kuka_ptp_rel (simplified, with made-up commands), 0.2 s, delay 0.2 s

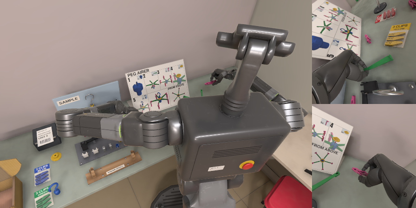R joints 38 48 -37 97 48 -49 29, 574 -242 983, 23 27 -94, 95 12 27, 8, tips 16 30 124, 16 62 126, 7 44 67, -10 42 59, -22 41 54. L joints 63 67 -96 98 95 -27 -33, 419 291 833, 0 0 -100, -62 78 0, 0, tips 15 -36 124, 16 -56 125, 6 -44 65, -10 -41 57, -22 -41 52. Torso joints 369. Base. Camera -359 276 1709, 72 -11 -68, -14 -99 1

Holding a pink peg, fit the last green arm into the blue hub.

R: GRIP(0.0)
L: PTP_REL {A1 0.12, A2 0.04, A3 0.03, A4 0.15, A5 -0.15, A6 -0.12, A7 0.23}
L: SET_middle({middle_x 0.1, middle_y -1.1, middle_z -0.2})
L: SET_ring({ring_x -0.9, ring_y -1.7, ring_z -0.5})
